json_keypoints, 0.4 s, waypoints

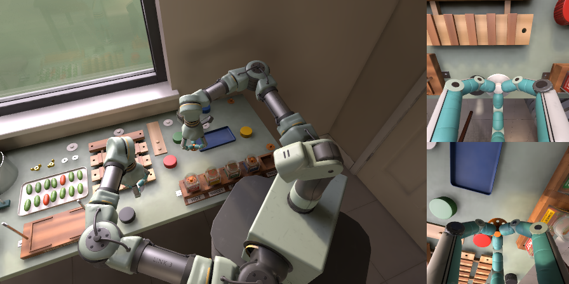R 482 -187 96, 1 0 -100, -62 79 -1, 7, tips 0 -12 132, 10 6 132, -10 5 132. L 557 91 93, 1 0 -100, -16 -99 0, 12, tips 0 15 132, 12 -6 132, -12 -6 132. Base. Camera 73 360 929, 32 -56 -76, -86 -50 1
{"right": {"points": [481.4, -186.5, 215.6, 490.5, -197.4, 95.7, 473.9, -176.2, 95.6], "thumb": [0.0, -12.3, 131.5], "index": [9.7, 5.8, 131.6], "middle": [-9.5, 5.1, 131.6]}, "left": {"points": [556.3, 90.9, 212.7, 554.6, 74.6, 92.7, 559.8, 106.6, 92.7], "thumb": [0.0, 15.2, 132.0], "index": [12.4, -6.4, 131.9], "middle": [-11.9, -6.3, 132.0]}, "base": [0.0, 0.0, 0.000]}

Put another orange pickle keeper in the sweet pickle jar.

{"right": {"points": [380.7, -137.5, 246.7, 389.5, -143.9, 126.7, 373.0, -132.6, 126.6], "thumb": [0.0, -6.8, 128.7], "index": [1.6, 1.4, 126.0], "middle": [-1.5, 0.8, 125.9]}, "left": {"points": [491.6, 38.7, 211.8, 488.1, 29.0, 91.8, 495.7, 47.6, 91.8], "thumb": [0.0, 10.9, 129.4], "index": [7.2, -2.6, 127.9], "middle": [-5.9, -1.7, 127.3]}, "base": [0.0, 0.1, 0.001]}
